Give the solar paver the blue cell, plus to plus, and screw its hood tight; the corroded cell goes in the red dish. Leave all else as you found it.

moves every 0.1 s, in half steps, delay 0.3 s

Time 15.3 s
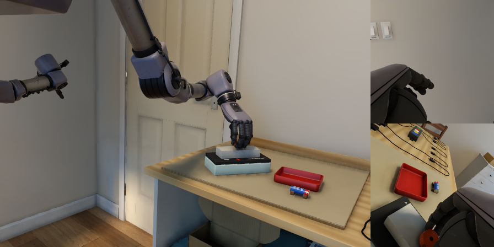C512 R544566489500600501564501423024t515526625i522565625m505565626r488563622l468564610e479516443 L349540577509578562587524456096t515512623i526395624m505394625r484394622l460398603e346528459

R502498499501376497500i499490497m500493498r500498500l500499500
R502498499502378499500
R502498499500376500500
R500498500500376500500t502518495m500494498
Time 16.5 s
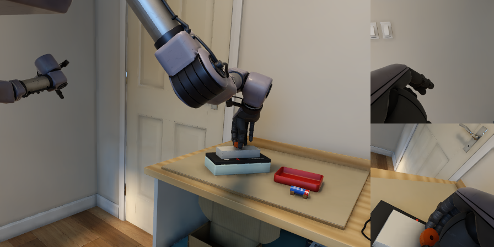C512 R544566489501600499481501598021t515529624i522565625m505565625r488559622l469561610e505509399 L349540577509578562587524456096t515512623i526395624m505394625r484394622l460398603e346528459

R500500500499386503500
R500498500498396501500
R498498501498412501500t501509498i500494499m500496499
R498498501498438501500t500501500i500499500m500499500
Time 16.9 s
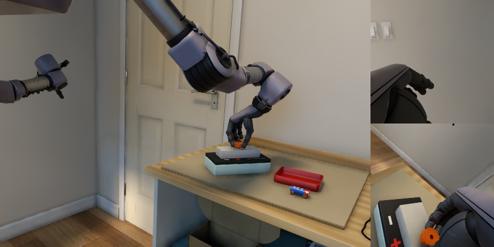C512 R544566488501600501413501548021t515530624i522566625m505566625r488559622l469561610e509503426 L349540577509578562587524457096t515512623i526395624m505394625r484394622l460398603e346528459

R497498499498466501500t500499500i500501500m500501500r500501500l500501500
hold
R497500499497496499500t500500499i500501500m500501500r500502500l500502500
R498500501i500502500m500501500r500502500l500502500
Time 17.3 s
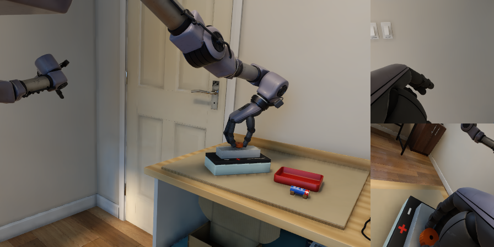C512 R544566489500600501401500489022t515529624i522566626m505566626r488559622l469561610e508490452 L349540577509578562587524457096t515512623i526395624m505394625r484394622l460398603e346528459

Rt500497500i500505500m500505500r500505500l499505500
Rt500495500r499508500l498507500
Rr499510500l498509500
R500500500500504500500t500498500
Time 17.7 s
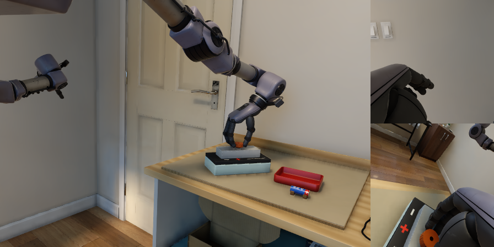C512 R544566488500600500402500482026t515526624i522567625m505567626r488561622l469562610e507488455 L349540577509578562587524456096t515512623i526395624m505394625r484394622l460398603e346528459

R502500499500524500500
R502500499500550500500
R501502497500564500500
R499502498502574499500
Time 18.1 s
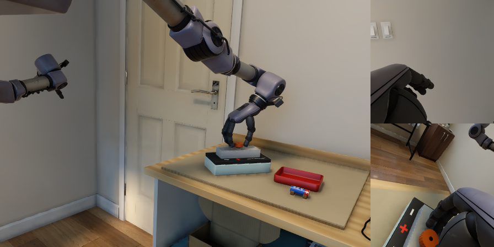C512 R544565489500600500401500483035t514522624i523572625m505572626r487571622l467572610e507488455 L349540577509578562587524456096t515512623i526395624m505394625r484394622l460398603e346528459

R500500500502592499500
R499500498500612500500
R497500499503620501500
R496500501504620500500
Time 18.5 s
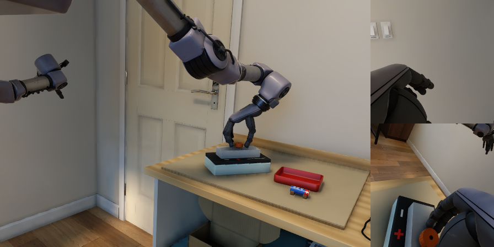C512 R544566489501600500404501526035t514522624i523572625m505572626r487572622l467573610e508500437 L349540577509578562587524456096t515512623i526395624m505394625r484394622l460398603e346528459

R496500501504618500500
R497498503504614500500
R499498503504616499500
R499500503502614499500
